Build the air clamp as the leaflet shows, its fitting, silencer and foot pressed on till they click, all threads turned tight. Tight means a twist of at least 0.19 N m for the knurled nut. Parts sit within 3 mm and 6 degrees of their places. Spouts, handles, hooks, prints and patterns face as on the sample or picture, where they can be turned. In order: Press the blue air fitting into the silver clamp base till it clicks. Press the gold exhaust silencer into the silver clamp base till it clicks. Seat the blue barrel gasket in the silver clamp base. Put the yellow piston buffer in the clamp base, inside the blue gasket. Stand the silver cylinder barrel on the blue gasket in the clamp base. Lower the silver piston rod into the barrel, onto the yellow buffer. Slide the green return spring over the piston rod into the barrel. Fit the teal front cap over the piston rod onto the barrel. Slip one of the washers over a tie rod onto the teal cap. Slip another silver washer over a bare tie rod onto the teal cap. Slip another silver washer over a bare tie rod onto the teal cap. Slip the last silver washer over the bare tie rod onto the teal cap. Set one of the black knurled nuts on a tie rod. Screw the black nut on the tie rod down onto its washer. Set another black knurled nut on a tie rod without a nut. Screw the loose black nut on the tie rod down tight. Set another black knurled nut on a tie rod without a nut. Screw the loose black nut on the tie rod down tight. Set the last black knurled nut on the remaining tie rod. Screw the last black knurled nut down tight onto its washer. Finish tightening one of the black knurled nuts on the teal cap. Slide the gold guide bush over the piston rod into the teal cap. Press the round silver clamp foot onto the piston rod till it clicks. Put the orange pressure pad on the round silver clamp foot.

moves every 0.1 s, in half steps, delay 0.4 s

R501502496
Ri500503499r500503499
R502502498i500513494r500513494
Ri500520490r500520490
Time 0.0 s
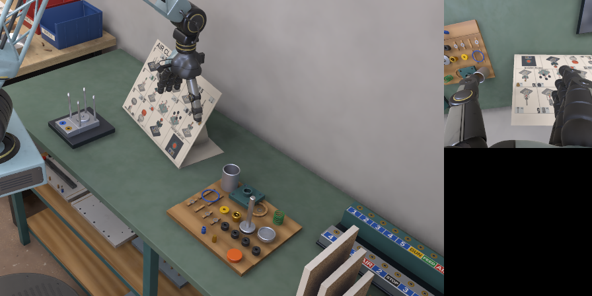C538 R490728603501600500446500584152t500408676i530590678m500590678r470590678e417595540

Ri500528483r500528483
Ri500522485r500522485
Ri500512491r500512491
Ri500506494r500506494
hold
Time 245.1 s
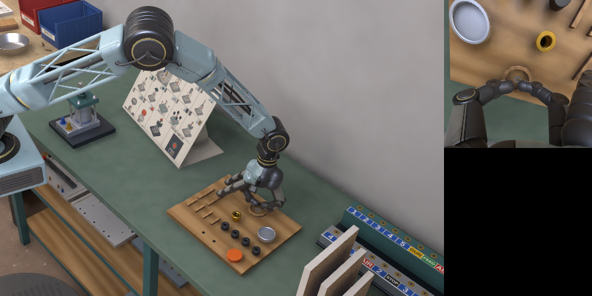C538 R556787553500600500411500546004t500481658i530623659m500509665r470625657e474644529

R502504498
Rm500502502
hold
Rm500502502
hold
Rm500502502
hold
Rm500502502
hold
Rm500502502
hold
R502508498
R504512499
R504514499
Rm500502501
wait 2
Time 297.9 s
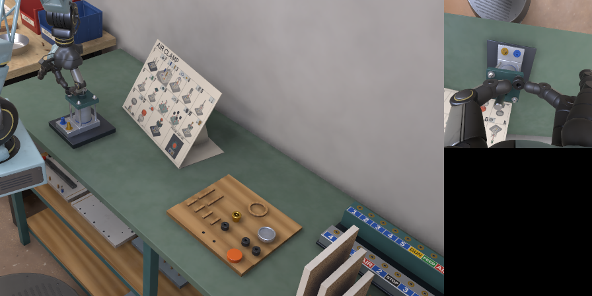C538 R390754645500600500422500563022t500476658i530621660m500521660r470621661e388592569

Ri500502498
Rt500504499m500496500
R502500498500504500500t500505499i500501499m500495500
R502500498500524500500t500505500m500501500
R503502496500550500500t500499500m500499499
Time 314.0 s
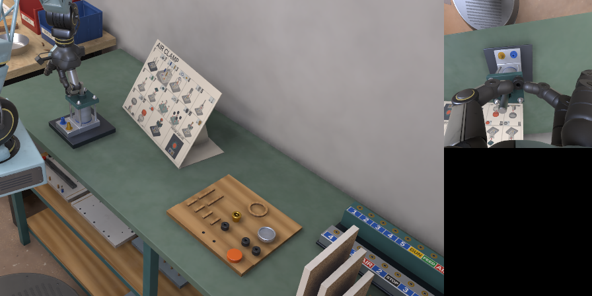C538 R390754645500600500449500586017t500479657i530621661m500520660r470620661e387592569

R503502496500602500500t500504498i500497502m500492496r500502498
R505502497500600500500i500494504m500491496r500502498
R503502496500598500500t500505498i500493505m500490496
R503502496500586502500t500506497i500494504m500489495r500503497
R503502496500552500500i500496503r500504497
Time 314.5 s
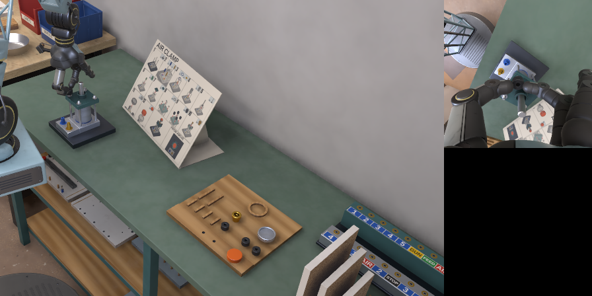C538 R390754645499600500535501594016t500479657i530619662m500519660r470615665e381592571

Ri500497502m500488494r500504497
Rt500507496i500497502m500487494r500504497
hold
Rt500508496i500497502r500502499
Rt500503498i500499500m500494497r500501499
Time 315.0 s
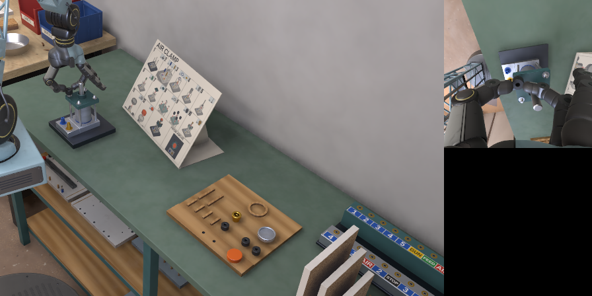C538 R390754645500600500586500551016t500479658i530611667m500519660r470612667e376591572

R503502496500494502500t500499500i500501499m500500499r500499500
R503502496500474502500m500501500r500499500
R503502496500448500500i500502499
R503502496500424500500t500498500m500502500r500501500
R502502498502408500500
R504502499502400500500m500501500
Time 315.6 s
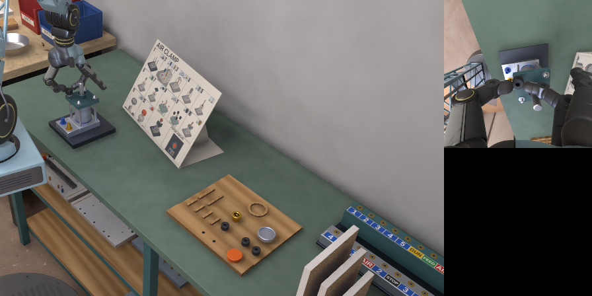C538 R390754645499600500585501553017t500479657i530609669m500519660r470612667e376591572

R502502498500400500500i500503498r500501499
R503502496500400500500i500508494r500506495
R502502498500398502500i500510493
R504500499500398502500r500506495
R504500499500400500500r500506495
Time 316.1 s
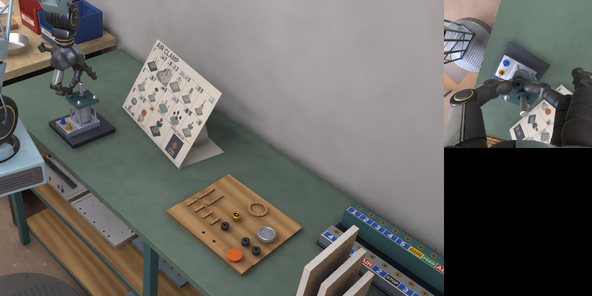C538 R390754645500600500527500596021t500477657i530610668m500521660r470614666e381592571

R503500496502400500500i500502498e518514530
R503502496500420502500i500503498
R502502498500458502500i500503497r500505496
Ri500503498r500505496
Rr500505496
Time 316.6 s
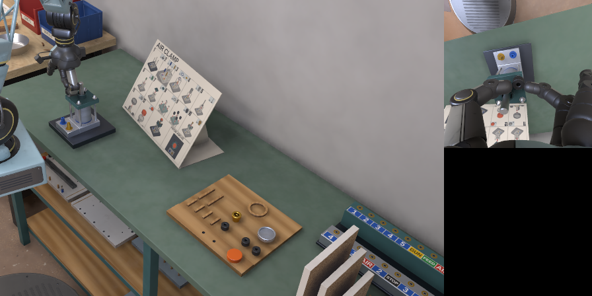C538 R390754645500600500442500581021t500477657i530621660m500521660r470616664e387592570

R503500496r500504496
Rt500501500m500498500r500503497
R505500497500502500500t500505500m500495500
R502500498500508500500
R502500498500532500500t500499500m500499499
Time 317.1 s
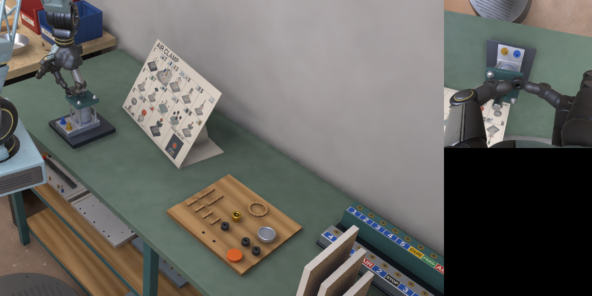C538 R390754645500600500422500562021t500477657i530624657m500521660r470622660e389592570

R503502496500558500500t500501499i500499501m500495497r500498502
R503502496500582500500i500497502r500495504
R505502497500594500500t500502499i500497503m500495498r500494505
R505502497500600500500t500502499i500497503m500495498r500495504
R505500497500600500500t500503499i500495504m500494498r500496503
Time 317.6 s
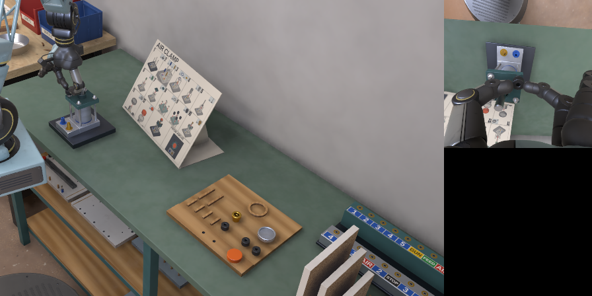C538 R390754645500600500432500573018t500479658i530624657m500520660r470624657e389592570

R505500497500600500500i500497502m500493498r500496503
R505502497500602500500t500504498i500498501m500492497r500496503
R505502497500602502500i500502498m500491497r500496503
R505502497500600502500t500505498m500490496r500496503
R505502495500598500500t500506497i500504497
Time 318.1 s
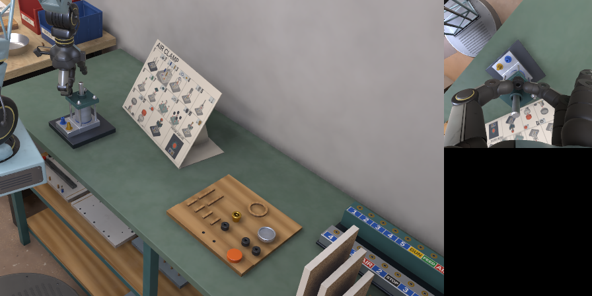C538 R390754645500600500509500600017t500479657i530618663m500519660r470617663e383592571

R503502495500568500500i500504497m500489495r500497502
R503502495500530500500t500507496r500497502
R503502495500506500500t500508496i500502498m500487494r500497502
hold
Rt500509496i500501499m500486493r500497502
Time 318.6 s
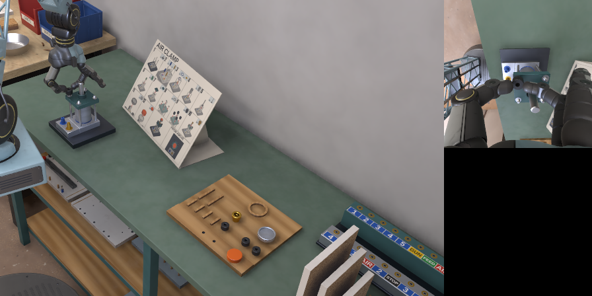C538 R390754645499600500582500557016t500479658i530613667m500519660r470612667e377591572

Rt500505497i500502498m500491496r500498501
R503502495500496500500t500501499i500503498m500498499r500501500
R503502495500484500500t500499500i500503498m500501500r500502499
R503502495500460502500
R503502496500434502500t500498500m500501500
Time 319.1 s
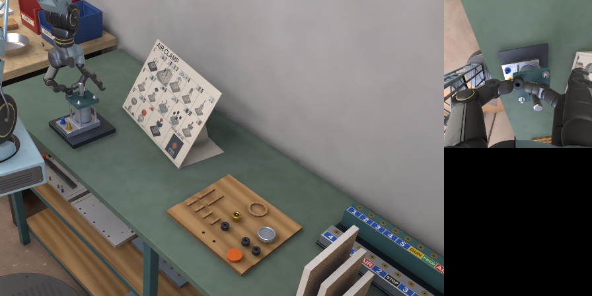C538 R390754645500600500586500551016t500479658i530611668m500519660r470609669e376591572

R504502499500414500500t500498500m500501500
R502502500502402500500t500498500m500501500
R502502498502398500500m500501500
R505502497500398500500i500504497r500505496
R503500496500400500500i500507494r500509493
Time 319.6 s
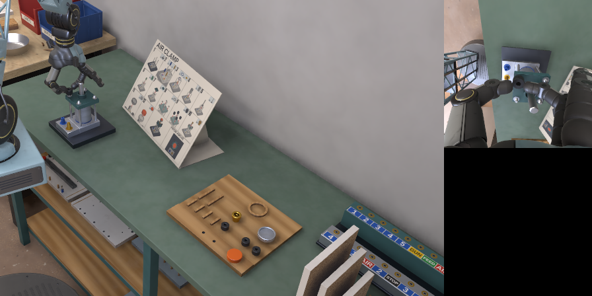C538 R390754645499600500565501576019t500478658i530613667m500520660r470610668e378591572

R502500498500400502500
R502502498500400502500
R504502499500398500500i500505496r500505496e518516530
R502500498502408500500r500505496
R502500498500444500500
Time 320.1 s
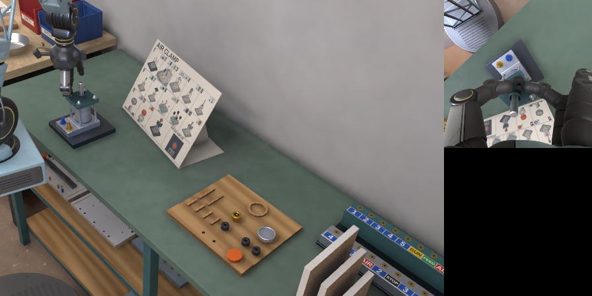C538 R390754645500600500481500598021t500477658i530616664m500522660r470616664e384592570

R505500497500480502500i500505495r500503498
Ri500504496
Ri500504496r500501499
R503502496500500500500m500499500
R503502496500502500500t500504500m500496500
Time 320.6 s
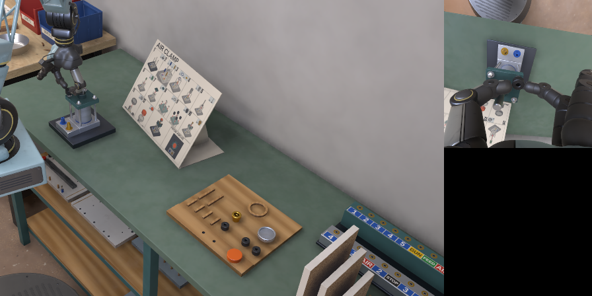C538 R390754645500600500422501563021t500477658i530621661m500522660r470623659e389592569

R502502498500504500500t500505500m500495500
R502500498500522500500m500500499
R505500497500546500500t500500499i500504497m500497498r500499501
R503502496500572500500t500501498i500502498m500494497r500496504
R502502498500590500500t500501498i500500499m500493498r500494505
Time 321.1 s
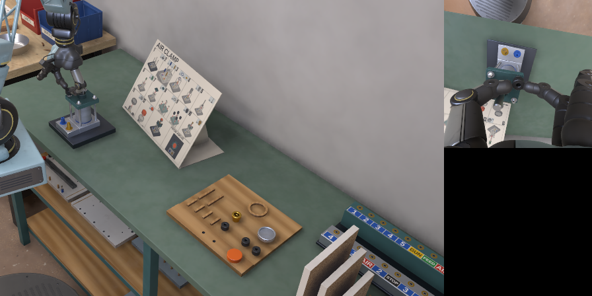C538 R390754645500600500423500564019t500478658i530620661m500520660r470624657e389592569

R502502498500598500500t500502499i500498502
R505500497500600500500t500503499i500493505m500493498
R505500497500602500500t500504498i500493506m500493497r500495503
R505502497500602502500t500505498i500497502m500491496r500495504
R505502497500600502500i500503498m500490496r500495504
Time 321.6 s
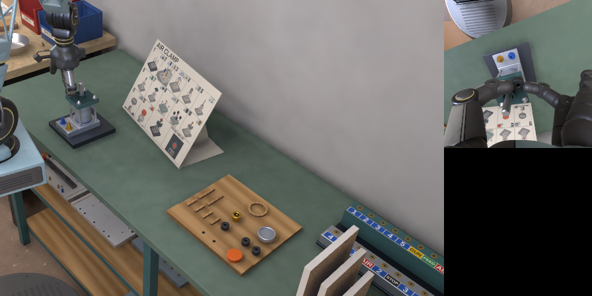C538 R390754645500600500467500594017t500479657i530621660m500519660r470620661e386592570

R505502495500600500500t500506497i500504497m500489495r500496503
R505502495500600500500r500496502
R505502495500584500500t500507496i500502499m500488494r500497502
R505502495500546500500m500487494r500497502
hold
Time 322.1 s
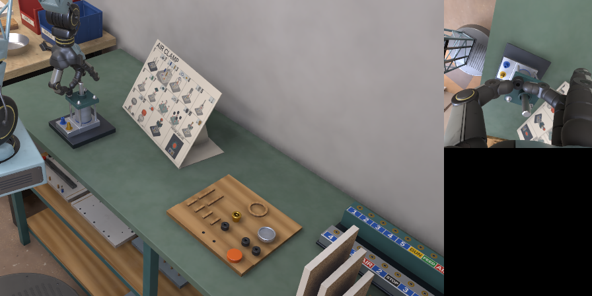C538 R390754645499600500553501585016t500479658i530614666m500519660r470613666e380592571

Rt500509496i500498501m500486493r500497502
Ri500496503m500485492r500497502
Rt500508496m500487494r500498501
Rt500503499i500501500m500495498r500500499
R503502495500492500500t500499500i500503498m500501500r500502499
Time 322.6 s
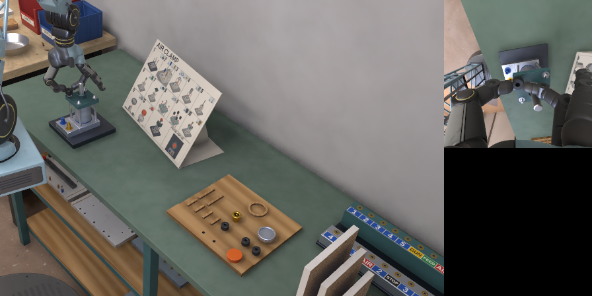C538 R390754645499600500586500551016t500479658i530616665m500519660r470609669e376592572

R503504495500470500500
R503504495500442500500t500498500
R503502496500420500500t500498500m500501500
R502502500500406502500t500498500m500502500
R502502500500400502500
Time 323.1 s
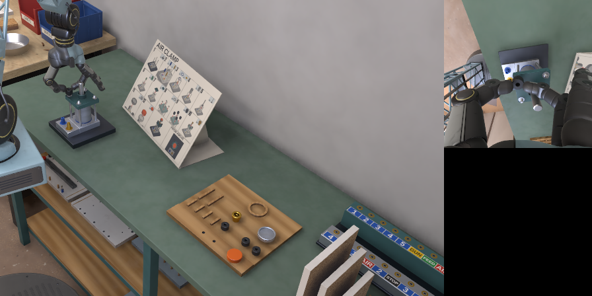C538 R390754645500600500584500554017t500479658i530615665m500519660r470608669e376591572

R504502499500398500500
R503500496502398500500i500501499r500501499
R503500496502400502500i500505496r500508494
R504502499500400502500r500512491
R504502499500400500500r500511492e518514532
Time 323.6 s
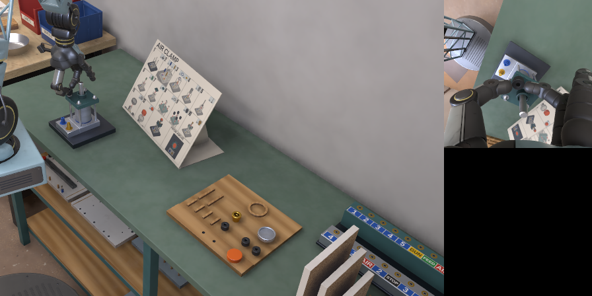C538 R390754645500600499524501597021t500477658i530616665m500522660r470609669e381592571

R500500498500400500500i500505496m500499500r500507495
R500500498502428500500i500504496r500504497
R504502499500466502500i500504496r500502498
Ri500504496r500502498
R502500498500500500500i500503497
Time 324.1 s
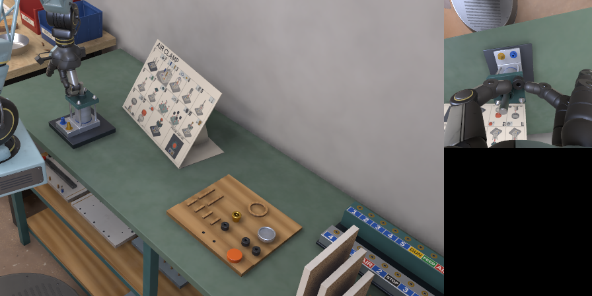C538 R390754645500600500439500579022t500477658i530620661m500522660r470620661e387592570

Rr500504496
hold
Rt500502500i500505495m500498500r500503497
R505502497500504502500t500505500i500506495m500495500
R503502496500512502500
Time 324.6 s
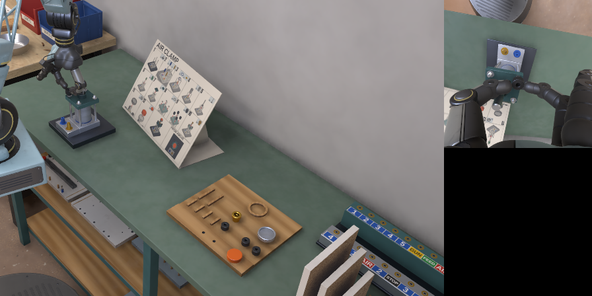C538 R390754645500600500422500562021t500477658i530620661m500521660r470621660e389592570

R503500496500536500500t500500499m500498499
R503502496500562500500t500501498i500501499m500495497r500502498
R502502498500584500500i500498501r500501499
R504502499500596500500t500502499i500497502m500494498r500500499
R505502497500602500500t500503499i500499501m500494498r500501499
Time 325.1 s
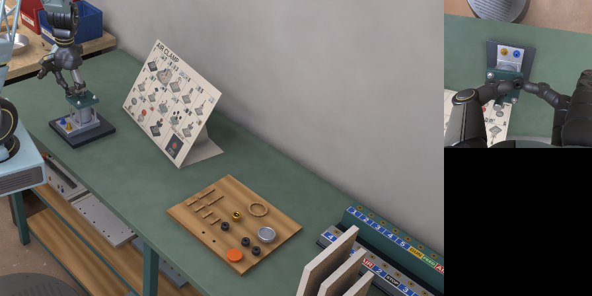C538 R390754645500600500426500567017t500479658i530623659m500520661r470621660e389592569

R505502497500602500500i500501499m500493498r500501499
R505502497500602502500t500504498i500502498m500493497r500502498
R503502496500602502500m500492497r500502499
R503502496500602500500t500505498i500497502m500491496
R503502496500600500500i500494504m500490496r500502498
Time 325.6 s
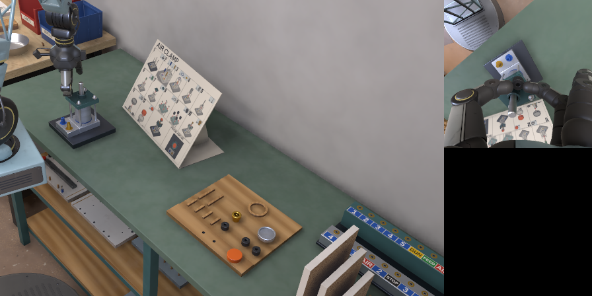C538 R390754645500600500495500600017t500479657i530617663m500520660r470617664e384592571

R503502496500594500500t500506498i500493505r500499500
R503502496500560500500t500506497i500494504m500489495r500496503
R503502496500524500500t500507497i500496503m500488495r500494504
Rt500508496i500497502m500487494r500493505
Ri500497502m500486493
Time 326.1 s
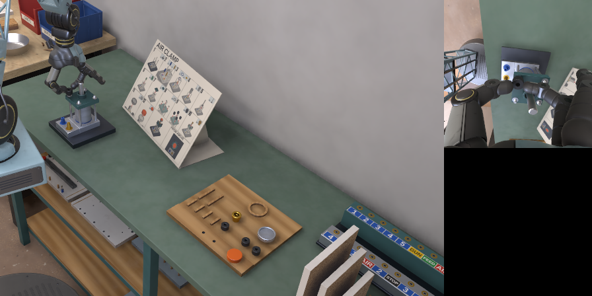C538 R390754645499600500575500566017t500479657i530615665m500519660r470617663e378592572

Ri500497502r500495503
Rt500504498i500499501m500492497r500499500
R503502496500496500500t500499500i500502499m500499500r500503498
R503502496500480500500m500501500
R503502496500454500500i500501499
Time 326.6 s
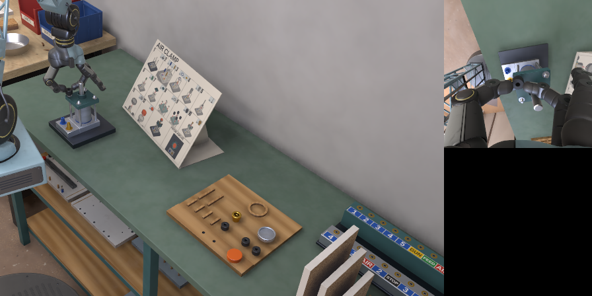C538 R390754645499600501586500551017t500479658i530609669m500519660r470609669e376591572

R503502496500428502500t500498500m500502500
R504502499500412502500
R504502499500402500500
R502502498502400500500i500502499r500501499
R502502498502398500500i500508494r500507495
R504502499500398500500i500508494
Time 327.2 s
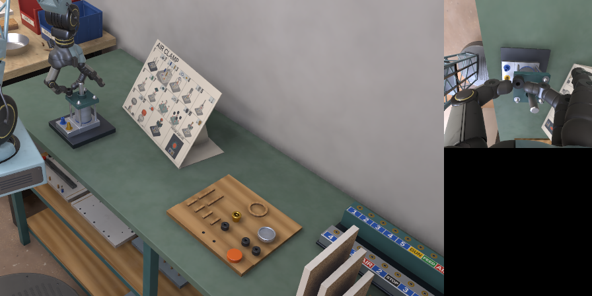C538 R390754645499600500568500573019t500478658i530610668m500521660r470612667e378591572

R504500499500400500500
R502500498500400502500e518514532
R503500496500400502500i500502499r500502498
R502502498500414500500i500504497r500504497
R502502498500450500500i500505496r500505496
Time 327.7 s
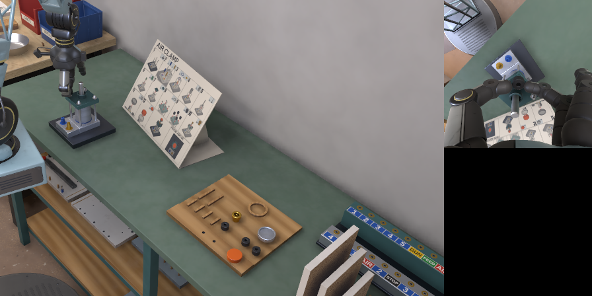C538 R390754645500600500486500599021t500477657i530615664m500521660r470617663e384592570

hold
Ri500503497r500502498
Ri500502498
Rt500501501m500499500
R503500496502502500500t500504501m500495500
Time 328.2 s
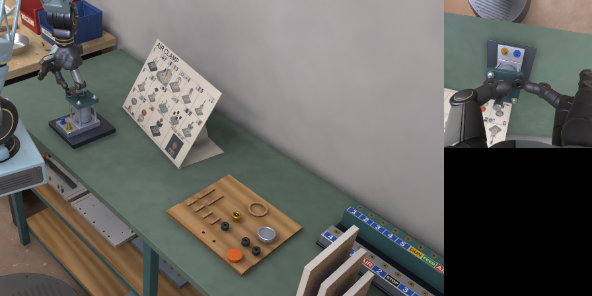C538 R390754645500600499422501563021t500477658i530621660m500521660r470622659e389592570

R503500496502506500500t500505500
R503500496500526502500t500500499m500498499
R505502497500552502500t500501498i500498502m500495497r500501499
R504502499500578500500i500496504r500500499
R504502499500592500500t500503499i500495504m500494498r500499500
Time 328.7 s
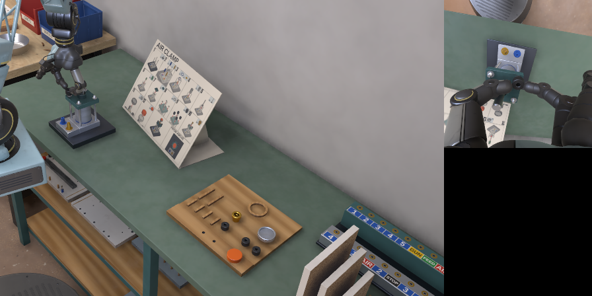C538 R390754645500600500422500563020t500478658i530624657m500521661r470622660e389592570

R503502496500600500500i500495504
R505500497500600502500i500496503m500494498r500502498
R505502497500600500500t500504498i500496503m500493497r500503497
R505502497500600500500i500496503m500492496r500503497
R503502496500602500500t500505498i500496503m500491496r500503497
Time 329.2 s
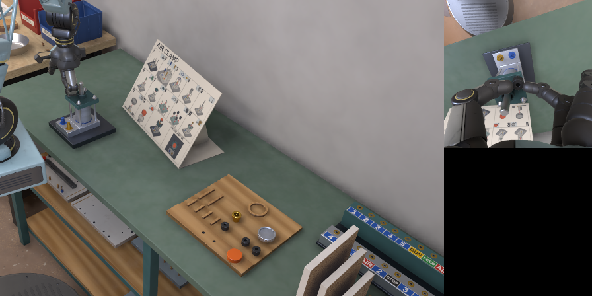C538 R390754645500600500462500592017t500479657i530621660m500519660r470618663e385592570

R503502496500602502500i500497503r500504497
R505502497500600502500t500506497i500497502m500490495r500504497
R505502497500576500500
R505502497500538500500t500507496i500499500m500488494r500501499
Ri500497502
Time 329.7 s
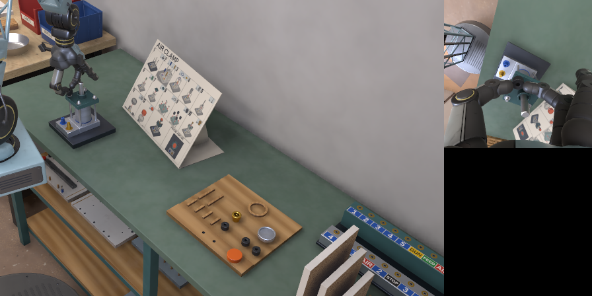C538 R390754645500600500548500588017t500479658i530615665m500519660r470613666e379592572

hold
Rt500509495i500496503m500486493r500501499
Rt500506497i500498501m500490496
R503502496500496500500t500502499i500501499m500497499r500501499
R503502496500488500500t500499500i500503498m500501500
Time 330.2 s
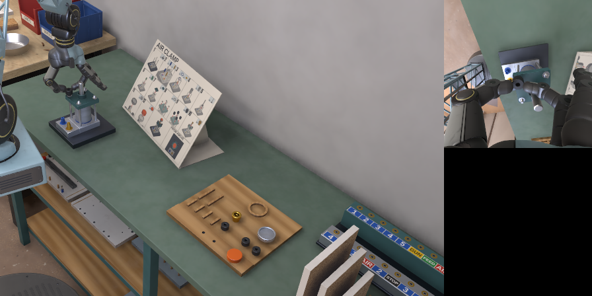C538 R390754645499600500586501551017t500479658i530612667m500519660r470614666e376591572

R503502496500464500500
R503502496500440500500t500498500m500502500
R502502498500418500500t500498500
R502502498500404500500
R504502499500398500500m500501500
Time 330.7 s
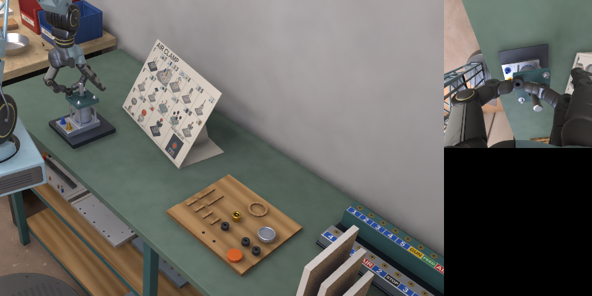C538 R390754645499600500584500554017t500479658i530610668m500519660r470610669e376591572

R504502499500400502500
R502500498500400502500
R502500498502400502500
R502500498502398500500i500504497r500508494
R505502497502398500500i500508494r500506496
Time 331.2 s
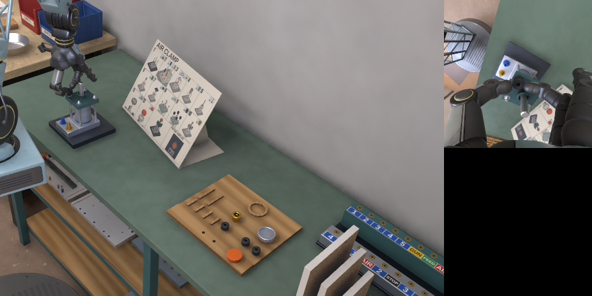C538 R390754645500600500529500596021t500477658i530611667m500521660r470609669e381592571

R502502498500404500500i500510492r500512491
R502502498500436500500i500509493
R502500498i500506495r500509492
R503500496500496502500
hold
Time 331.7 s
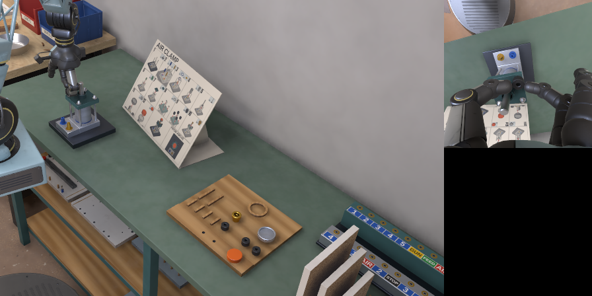C538 R390754645500600500443500582021t500477658i530615665m500522660r470612667e387592570

Ri500501499r500502498
hold
Rt500503500m500496500
R502500498500502500500t500505500m500495500
R504500499500516500500m500495500
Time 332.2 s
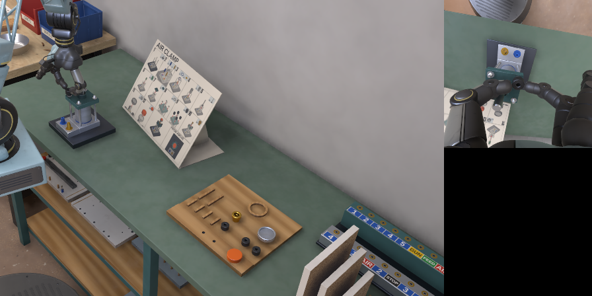C538 R390754645500600500422500563021t500477658i530624658m500522660r470623658e390592569

R505500497500542500500t500501499i500499501m500495497r500499501
R503502496500568500500t500502498i500496504m500494496r500496504
R503502496500588500500t500503498i500494505m500494497r500494505
R505502497500598500500i500494505m500494497r500493506
R505502497500600500500t500504498i500497503m500493497r500496503
R505502497500600500500i500495503m500492497r500495503
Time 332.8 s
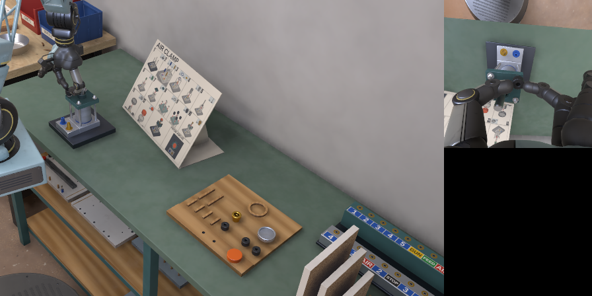C538 R390754645500600500431500572017t500479658i530624657m500520661r470624657e389592570

R505502497500602500500t500505498m500491497r500496503
R505502497500602500500t500505497i500496503m500490496r500496503
R505502497500600500500t500506497i500497502r500497503e463512539
R505502497500600500500
R503502496500590500500i500496503m500489495r500497502
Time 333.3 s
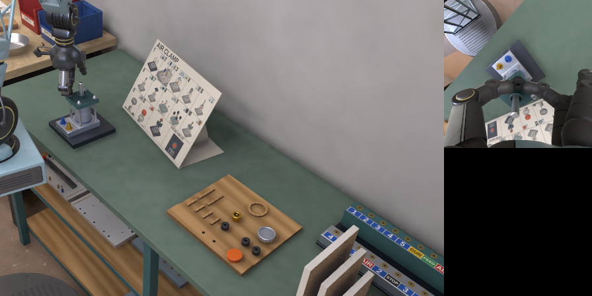C538 R390754645500600500507500600016t500479658i530618663m500519660r470617663e383592571

R505502497500554500500t500508496i500497502m500488494r500500499
Ri500497502m500487494r500500499
Rt500509495i500497502m500486493r500497501
Ri500497502r500495503
hold
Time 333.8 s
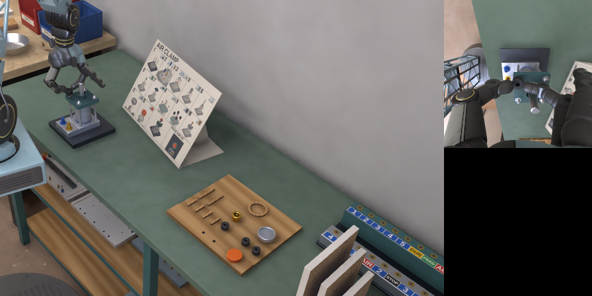C538 R390754645500600500581500558016t500479658i530612667m500519660r470612667e376592572

Rt500504498i500499500m500494497r500500501
R505502497502496502500t500499500i500502499m500500501r500504498
R503502496502476502500m500501500
R503502496500448500500t500499500i500502499
R503502496500422500500t500498500m500502500
